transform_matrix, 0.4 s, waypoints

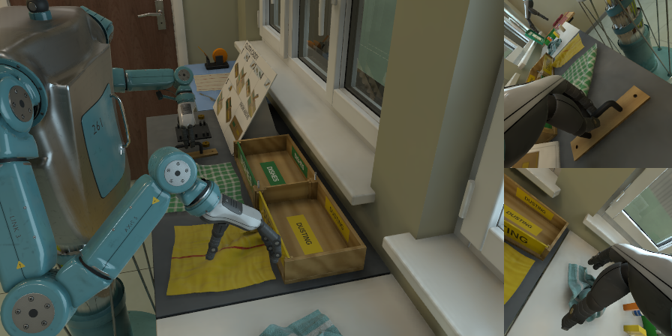R 425 -239 189, 0 0 -100, 100 0 0, 96, tips 15 -12 123, 21 106 124, 4 106 125. L 232 470 55, 0 0 -100, -25 97 0, 7, tips 16 -35 125, 22 -57 125, 3 -56 126. Base. Camera 447 -845 735, 0 86 -51, 100 -2 -2
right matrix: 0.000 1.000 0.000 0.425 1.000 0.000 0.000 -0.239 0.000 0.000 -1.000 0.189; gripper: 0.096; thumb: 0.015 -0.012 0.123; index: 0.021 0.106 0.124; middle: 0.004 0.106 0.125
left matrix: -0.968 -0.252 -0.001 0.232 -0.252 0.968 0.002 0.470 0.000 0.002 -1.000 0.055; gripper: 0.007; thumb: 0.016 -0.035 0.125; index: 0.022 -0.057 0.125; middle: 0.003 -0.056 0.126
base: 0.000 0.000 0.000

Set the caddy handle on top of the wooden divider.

right matrix: 0.000 1.000 0.000 0.426 1.000 0.000 0.000 -0.239 0.000 0.000 -1.000 0.189
left matrix: -0.968 -0.252 -0.002 0.241 -0.252 0.968 0.002 0.461 0.001 0.003 -1.000 0.146; gripper: 0.000; thumb: 0.016 -0.046 0.121; index: 0.021 -0.051 0.123; middle: 0.004 -0.050 0.124
